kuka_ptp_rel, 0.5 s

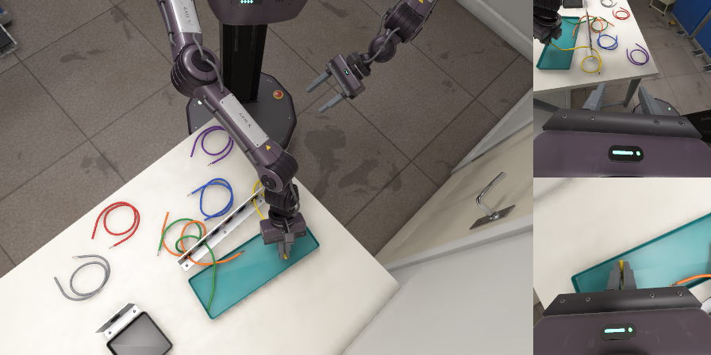R joints 86 -3 -114 38 -46 -7 -48, 754 -20 52, 57 4 -82, 7 -100 0, 4. L joints 83 92 -92 141 -36 14 -110, 369 125 187, 25 -75 -61, -95 -32 0, 60. Torso joints 698. Camera 894 -195 1136, -31 14 -94, 17 98 9

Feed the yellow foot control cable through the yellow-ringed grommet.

R: PTP_REL {A1 0.08, A2 0.24, A3 -0.14, A4 0.66, A5 0.18, A6 -0.63, A7 0.18}
R: GRIP(26.2)
